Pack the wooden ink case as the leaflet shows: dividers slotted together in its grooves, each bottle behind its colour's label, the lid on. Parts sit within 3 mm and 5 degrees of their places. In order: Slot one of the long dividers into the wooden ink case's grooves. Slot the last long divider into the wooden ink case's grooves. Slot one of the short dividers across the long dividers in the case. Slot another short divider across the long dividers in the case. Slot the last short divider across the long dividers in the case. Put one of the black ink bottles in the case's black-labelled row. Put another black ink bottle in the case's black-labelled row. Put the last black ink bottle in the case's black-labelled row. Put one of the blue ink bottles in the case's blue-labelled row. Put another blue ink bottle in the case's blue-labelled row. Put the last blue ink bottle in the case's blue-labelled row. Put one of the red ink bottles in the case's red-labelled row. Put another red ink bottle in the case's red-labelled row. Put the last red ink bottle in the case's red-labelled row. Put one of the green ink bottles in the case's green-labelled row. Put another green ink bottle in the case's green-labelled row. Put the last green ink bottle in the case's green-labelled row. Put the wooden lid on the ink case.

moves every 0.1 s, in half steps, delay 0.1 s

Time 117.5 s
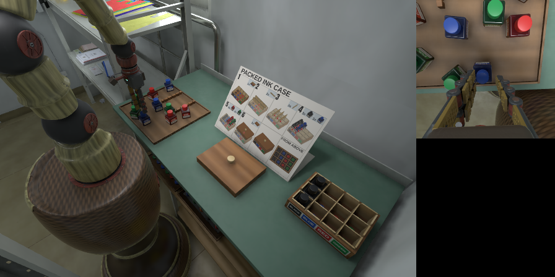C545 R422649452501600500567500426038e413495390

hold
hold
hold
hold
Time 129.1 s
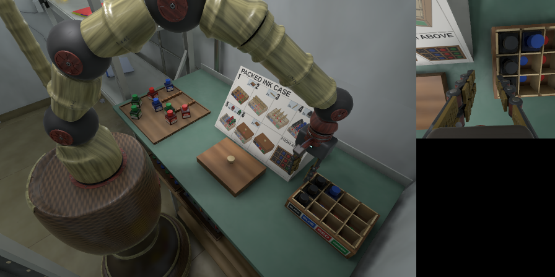C545 R572647359502600499565499424038e482516360

R395498554500502503500
R398496559
R401498562
R403498566
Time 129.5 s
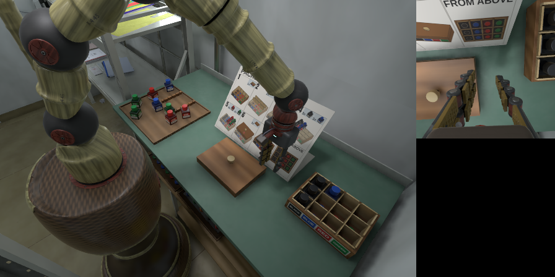C545 R550647371501600499564499423038e469507365

R405498567502502501500
R406498568
R409498571502502501500
R411498572500502503500
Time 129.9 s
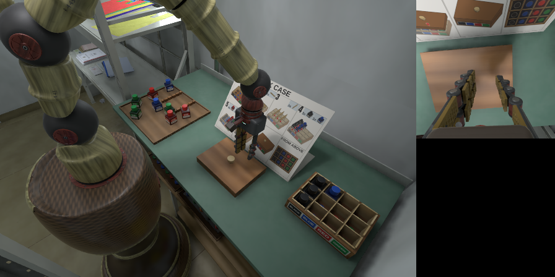C545 R530647386502600499563499422038e456501371

R412498573
R412500573503502503500
R411500575503502503500
R414498574502502501500
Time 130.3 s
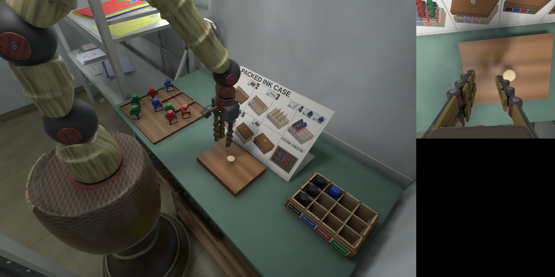C545 R511648401501600499562499421038e446498376

R416496576502502501500
R417498577
R419498578503502503500
R416498579
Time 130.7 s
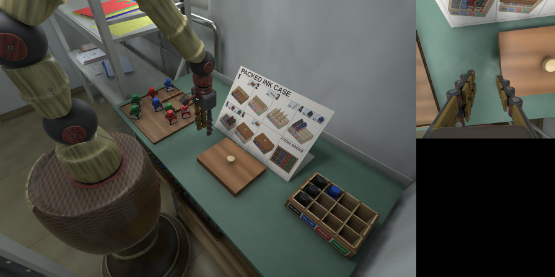C545 R493648418502600499561498421038e437496381

R417498580503502503500
R417498580
R419498581503502503500
R419498581
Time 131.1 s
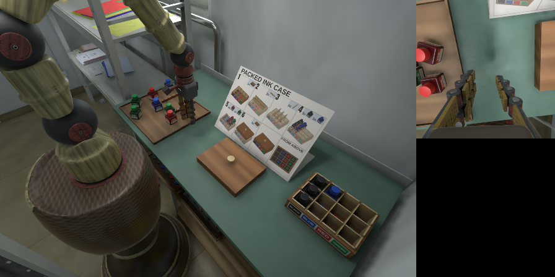C545 R475648435502600499560499420038e431496387

R419498581502502504500
R419498581
R420498582502502501500
R419498581
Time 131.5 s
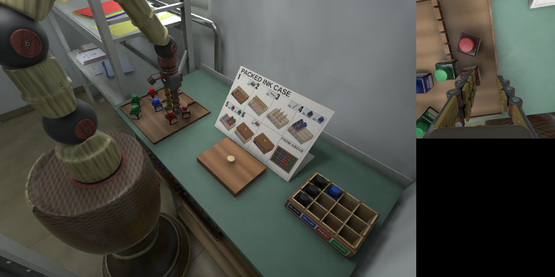C545 R458648452501600499559499419038e426497396

R418498583503502503500
R419498581
R424496578503502503500
R433496570
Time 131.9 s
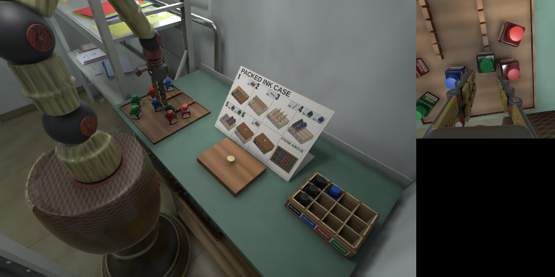C545 R441649469501600499558499418038e420500405

R453496549
R473496527
R488496511
R496496502502502501500
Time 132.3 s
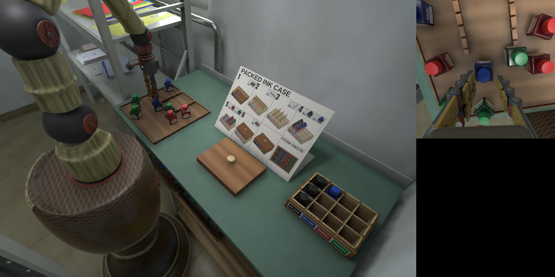C545 R432649479501600500557499418038e418501409

hold
hold
hold
hold
R500498497
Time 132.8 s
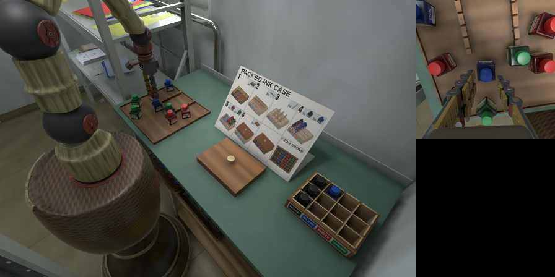C545 R432649479500600500556500417038e418501409

R501498496
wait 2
R500496497
hold
R500506497
R500520497
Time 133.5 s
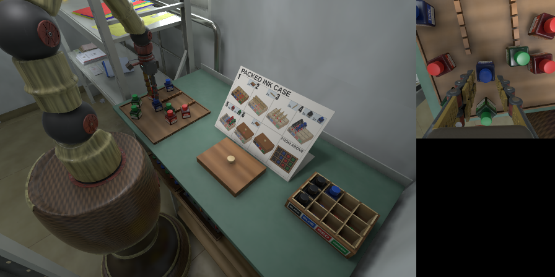C545 R432649479500600500556500417038e418502409

R500530497
R500528497
R500518497501498498477
R498506499
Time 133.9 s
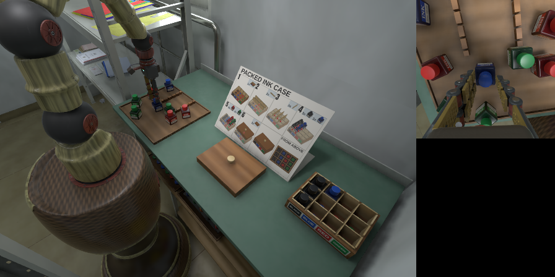C545 R432656479500600500557500418038e419505413

hold
hold
R500496497
hold
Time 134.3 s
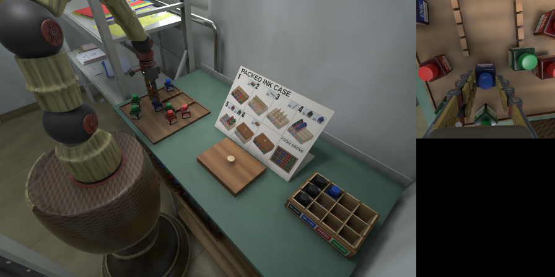C545 R432656479501600501557500418033e419505413

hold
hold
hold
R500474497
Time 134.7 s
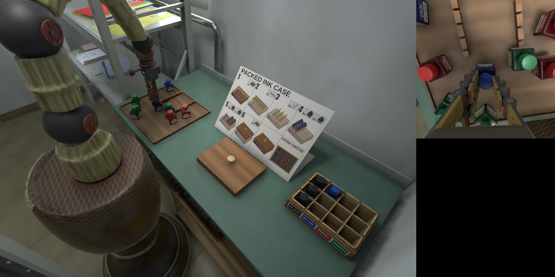C545 R432656479501600501557500418025e419505413

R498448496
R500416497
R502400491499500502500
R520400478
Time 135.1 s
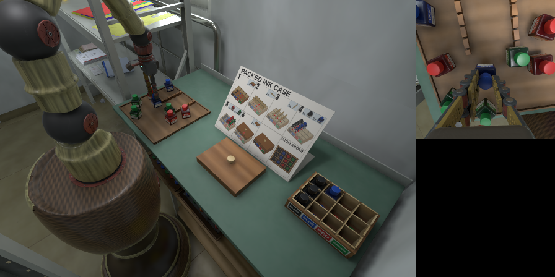C545 R433644479501600501557500418025e417498403

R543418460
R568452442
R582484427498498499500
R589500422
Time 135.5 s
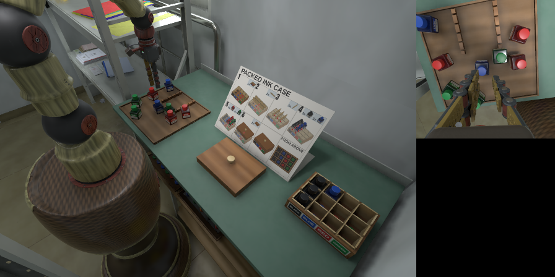C545 R443630469500600501557501418018e419493390

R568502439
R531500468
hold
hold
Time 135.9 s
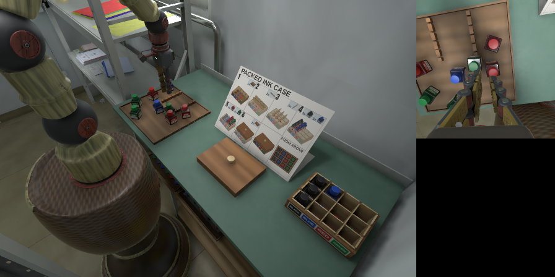C545 R455630460500600501558501419015e421492387

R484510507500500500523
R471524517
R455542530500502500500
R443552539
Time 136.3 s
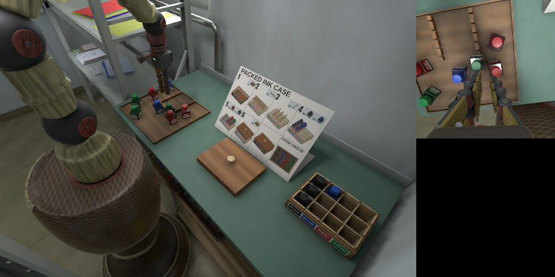C545 R450634463500600501558501418016e421494392

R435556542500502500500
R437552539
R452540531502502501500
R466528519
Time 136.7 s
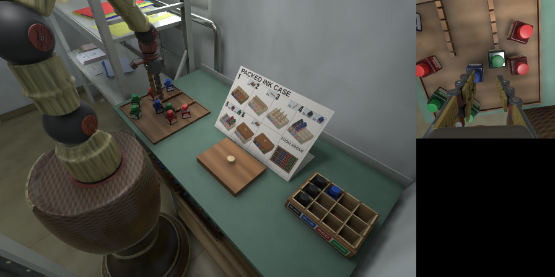C545 R438646472501600499557499418038e419500404

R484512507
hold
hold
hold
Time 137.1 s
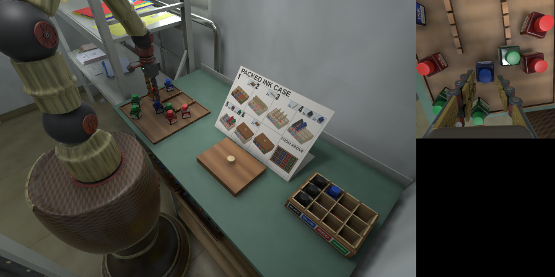C545 R435649474500600500556500417038e419501406

R497512500
R497528500
R497530500500502500500
R498522499500502500477
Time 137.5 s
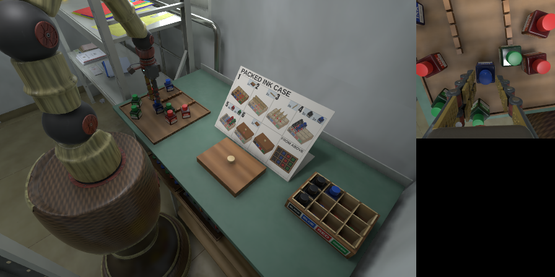C545 R434653474500600500556500417038e420503410

R500510497
R498502496
R498498496
hold
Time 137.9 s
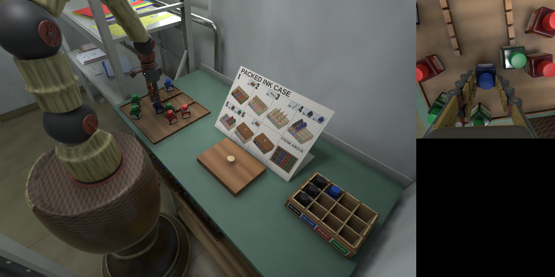C545 R434656475500600500556500417032e420504411

hold
hold
hold
hold
